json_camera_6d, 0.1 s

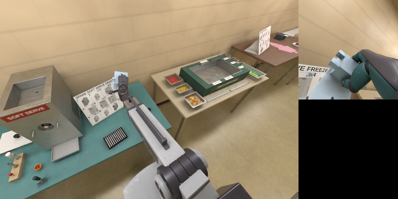R -238 -146 963, -31 -3 95, 4 -100 -2, 42, tips 14 21 121, 20 78 123, 4 77 123, -12 77 119, -28 88 105. Base. Head -26 48. Camera 961, 0 -66 -75
{"arm": {"position": [-0.238, -0.146, 0.963], "rotation": [-0.952, -0.029, -0.306, 0.038, -0.999, -0.023], "gripper": 0.042, "thumb": [0.014, 0.021, 0.121], "index": [0.020, 0.078, 0.123], "middle": [0.004, 0.077, 0.123], "ring": [-0.012, 0.077, 0.119], "little": [-0.028, 0.088, 0.105]}, "base": [0.000, 0.000, 0.000], "head": [-0.450, 0.846]}

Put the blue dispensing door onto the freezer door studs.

{"arm": {"position": [-0.262, -0.113, 0.925], "rotation": [-0.937, -0.165, -0.307, 0.178, -0.984, -0.014], "gripper": 0.027, "thumb": [0.016, 0.061, 0.103], "index": [0.020, 0.062, 0.121], "middle": [0.004, 0.061, 0.119], "ring": [-0.012, 0.071, 0.118], "little": [-0.028, 0.088, 0.105]}, "base": [0.000, 0.000, 0.000], "head": [-0.450, 0.846]}
